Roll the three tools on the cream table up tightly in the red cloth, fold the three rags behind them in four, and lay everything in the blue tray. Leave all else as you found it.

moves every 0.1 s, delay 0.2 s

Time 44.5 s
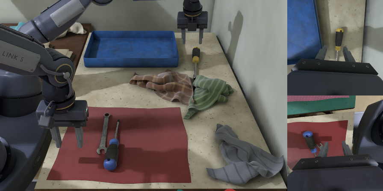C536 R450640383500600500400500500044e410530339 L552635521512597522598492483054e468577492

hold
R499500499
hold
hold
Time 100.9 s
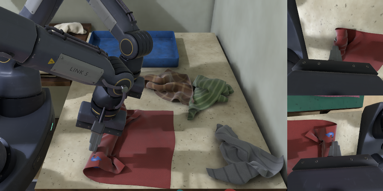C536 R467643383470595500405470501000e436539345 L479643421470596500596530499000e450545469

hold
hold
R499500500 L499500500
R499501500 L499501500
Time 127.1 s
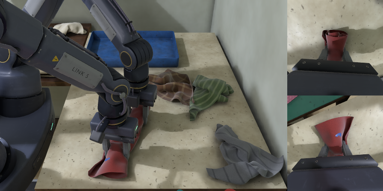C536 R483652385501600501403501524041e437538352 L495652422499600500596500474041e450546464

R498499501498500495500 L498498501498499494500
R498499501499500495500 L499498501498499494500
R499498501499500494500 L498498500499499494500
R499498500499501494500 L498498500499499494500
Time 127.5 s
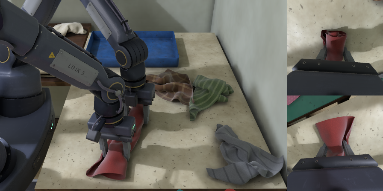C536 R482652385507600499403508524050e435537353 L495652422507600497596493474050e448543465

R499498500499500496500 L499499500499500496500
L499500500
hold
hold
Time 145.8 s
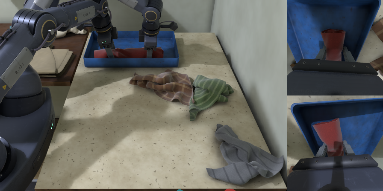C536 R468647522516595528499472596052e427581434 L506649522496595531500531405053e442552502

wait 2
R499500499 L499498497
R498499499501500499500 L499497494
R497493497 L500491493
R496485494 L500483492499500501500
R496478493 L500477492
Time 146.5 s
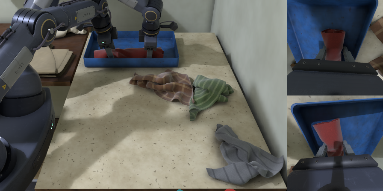C536 R468646522517594529498471596052e427579433 L506647520496595531500531405053e441551502

R495474492 L500475491500500500500
R494474491 L501474492
R494475491 L501475492
R495479493 L500478493
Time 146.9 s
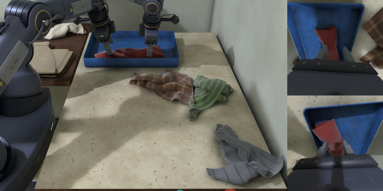C536 R466637519517594529499471596052e425571430 L507638517495595530500530405053e439548500

R497485495 L500481494
L500488496
R499498498
hold
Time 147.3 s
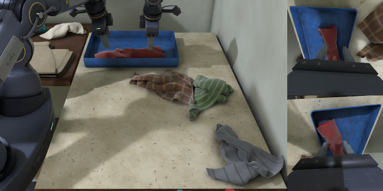C536 R465631517517594529499471596052e424567428 L507631515495595530500530405053e437546499

hold
hold
hold
R499499498 L499499498
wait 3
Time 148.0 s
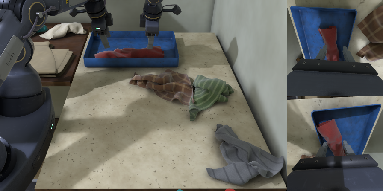C536 R465631517517594529499471596052e424567428 L507631515495595530500530405053e437546499

R499500495 L499498500500500500539
R499502491 L500497502
R500504484 L501495504e500503505
R500507478 L501494507e499505510
R500508471499499500500 L501492508e498507513
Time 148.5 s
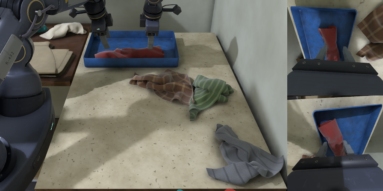C536 R465631515517594529498471596052e424563426 L507630515495595530500530405055e437546499

R500508466499497500500 L501493508e498508513
R500507463498495500500 L500495507e498507511
R500505459497493500500 L499496506e498505509
R499504458495490500500 L497498504e498502506
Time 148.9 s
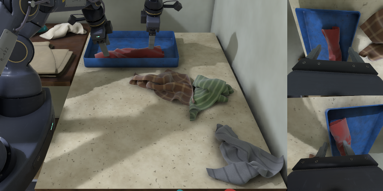C536 R466635503517594529496472596052e424554417 L508628519495595530500530405092e436549504

R499503459495489500500 L496500502e498501504
R499503459495488500500 L496501502e498501503
R499502457495488499500 L496501502e498501503
R499502456495488499500 L496500502
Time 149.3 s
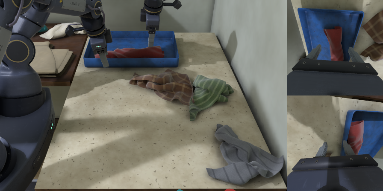C536 R465637486513596525483477596052e427546406 L507628520495595530500530405092e435549506

R499501458495488500500 L495500501499499499500
R500500460494487500500 L493502501498499499500
R500498461495486499500 L492503501497498499500
R499498461495485499500 L491503500496497499500
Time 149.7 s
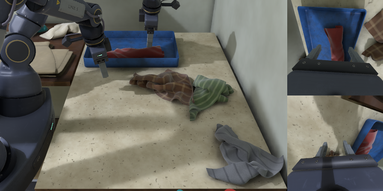C536 R465638469510597521466484593052e429541395 L506628522495595529501529404092e433549507

R500497461495485499500 L491502499495497498500
R500497462495486500500 L490503500495497498500
R500496463495486500500 L490504500495497498500
R500496461495485499500 L490503500496497498500e490500506
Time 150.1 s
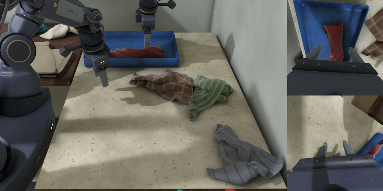C536 R466637453507599515447491584052e430537384 L502630522496597524505524403092e430548508

R499496462495485499500 L491502499496497498500e490501507
R499497462496485499500 L490503499495497498500e490501507
R500497462495485499500 L490504499495497498500e490500506
R500497462495485500500 L490503500496497498500e491500506
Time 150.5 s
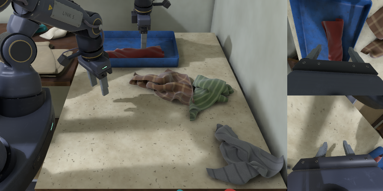C536 R465636438505599510430496571052e429534373 L499632522498599517510517402092e425548511

R500496462496485500500 L491503500496497498500e491501506
R501497462497485500500 L491503500496498499500e492501505
R501497462497485500500 L490503499496498499500e493501505
R501497462497484501500 L490503500497498500500e493501505
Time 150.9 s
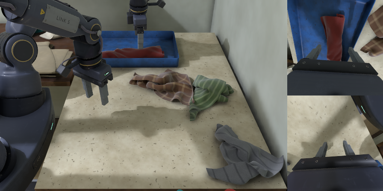C536 R466635423504600506416500555052e427533363 L495633522500599511514511402092e421548513

R501497462498484501500 L490503500497498500500e493501505
R501497462498484501500 L491503499497498500500e493502504
R501497462498484501500 L491502500497498500500e493501504
R501497463498485501500 L490502500497498500500e493501504
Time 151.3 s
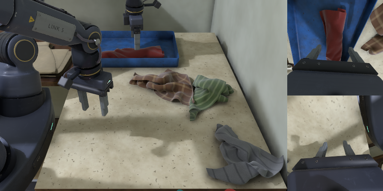C536 R467634407502600504406501534052e424532352 L492635523500600506517506402092e418548515

R502497463498485501500 L490503500497498500500e492501504
R501498466498486501500 L491503499498498500500e493502504
R501498471499487500500 L492502500498498500500e494502504
R500498479499491500500 L495501500e496501503
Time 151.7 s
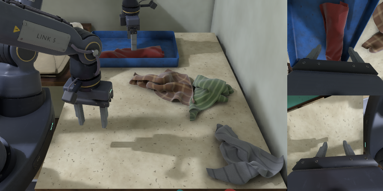C536 R467633392500600501401500513052e419532345 L488637523500600502519502402092e415548516

R500498486499495500500 L496500499e498501502
R500499493499498500500 L498500499
hold
hold
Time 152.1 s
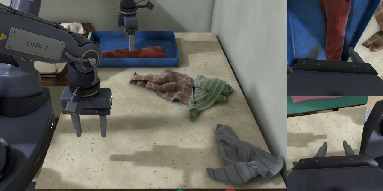C536 R468632385500600500400500501052e417532342 L486637523500600500521500402092e414549517

R499499500500500500500
hold
L499501500
L499504500
R499500499 L499509500499500500500
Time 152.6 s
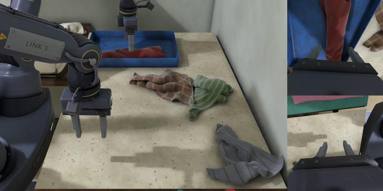C536 R468632385500600500400500501052e417532342 L486637523500600500521500402092e414549517

L499512500
L499516500
L499517500500500499500
L499517500
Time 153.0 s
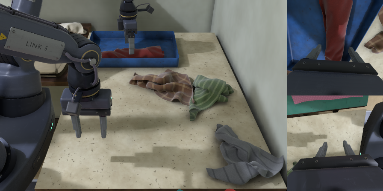C536 R468632385500600500400500501052e417532342 L486643523500600499521500402092e415551519

L498515500
L499512499
L500510499
L500506499
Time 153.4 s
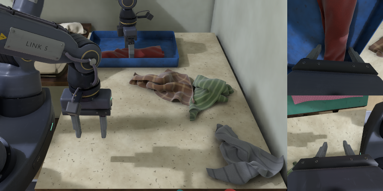C536 R468632385500600500400500501052e417532342 L486649523500600499521499402092e417553521

L499503499
L499501499
hold
hold
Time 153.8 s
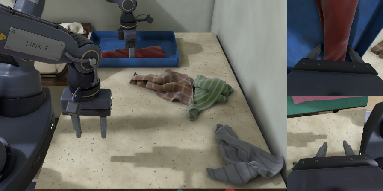C536 R468632385500600500400500501052e417532342 L486652523500600499521499402092e418554522

hold
L499499500500499500497
hold
L499499499500500500500
L499499499
L499499499500500500497
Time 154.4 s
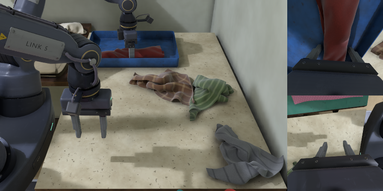C536 R468632385500600500400500501052e417532342 L486652523500600499522499402092e418554522

L499499500500500500497
L499499500500500500497
L499499499500500500497
L500499499500500500497
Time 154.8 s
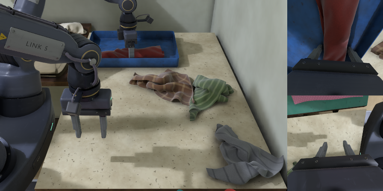C536 R468632385500600500400500501052e417532342 L486652523500600499521499402085e418554522

L500499499501500500497
L499499500501500500497
L499499499500500500497
L499499499500500499497
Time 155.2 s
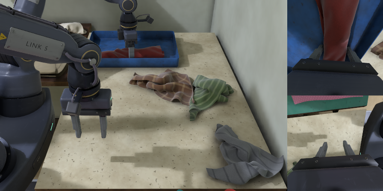C536 R468632385500600500400500501052e417532342 L486652523500600500521500402079e418554521

L499499499500500499497
L499499500500500500497
L499499500500500500497
L499499499500500500497
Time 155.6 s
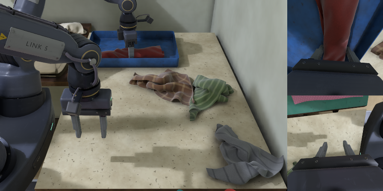C536 R468632385500600500400500501052e417532342 L486652523501600499521499402073e418554521

L499499499500500500497
L499499499500500500497
L500499500500500500497
L499499500500500500497
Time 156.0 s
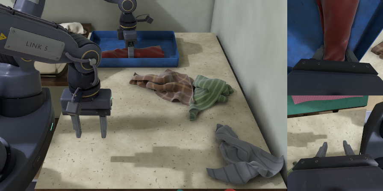C536 R468632385500600500400500501052e417532342 L486652523500600499521499402067e418554521

L499499499500500500497
L499499499500500500497
L500499499500500500497
L499499499500500500497
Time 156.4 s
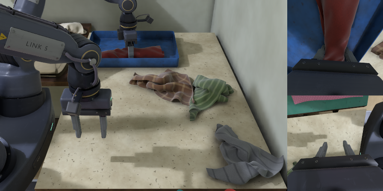C536 R468632385500600500400500501052e417532342 L486652523500600499521499402061e418554522

L499499499500500500497
L499499500500500500497
L499499500500500500497
L499499500501500500497
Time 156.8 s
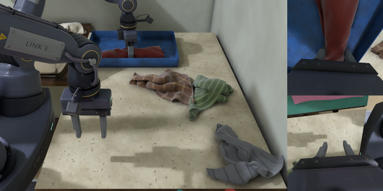C536 R468632385500600500400500501052e417532342 L486652523500600499521499402055e418554522

L499499499501500500497
L499499499500500500497
L499499499500500499497
hold
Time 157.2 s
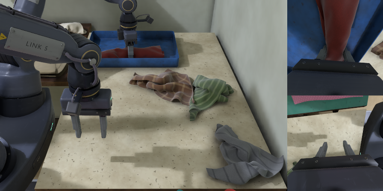C536 R468632385500600500400500501052e417532342 L486652523500600500521500402049e418554521

L499499500500500500497
hold
L500499499500500500497
hold
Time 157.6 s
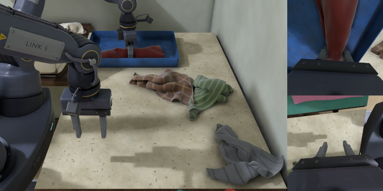C536 R468632385500600500400500501052e417532342 L486652523500600499521499402046e418554521

L499499499500500500497
hold
L499500500500500500497
L499500500500500500497
hold
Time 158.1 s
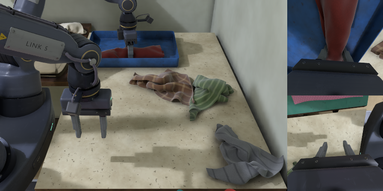C536 R468632385500600500400500501052e417532342 L486651523500600499521499402045e418554521

L499499499500500500497
hold
L500499499500500500497
L500500500500500500497
hold
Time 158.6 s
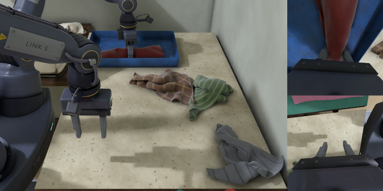C536 R468632385500600500400500501052e417532342 L486651523500600499521499402045e418554521

hold
hold
L499499499
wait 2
L499500499500500500497
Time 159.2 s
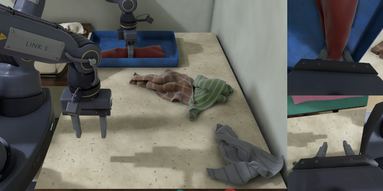C536 R468632385500600500400500501052e417532342 L486651523500600499521499402045e418554521

L499499499
L499498500
L499496500
L499492500501500499497
L499488499501500499497
